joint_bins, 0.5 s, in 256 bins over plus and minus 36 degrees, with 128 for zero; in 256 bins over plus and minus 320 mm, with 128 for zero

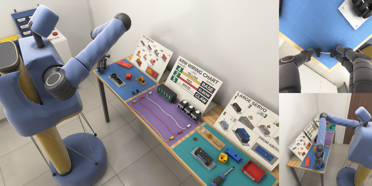R joints 111 -19 -115 99 -56 16 -19, 500 344 25, -2 -1 -100, -68 -73 2, 67, tips 0 -45 176, 15 44 178, -15 44 178. Torso joints 607. Base. Camera 48 -1158 1154, 36 63 -69, 87 -50 0

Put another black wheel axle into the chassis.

128 128 128 128 128 128 128 82 128 132 128 128 124 128 128 124 128 128 128 128 128
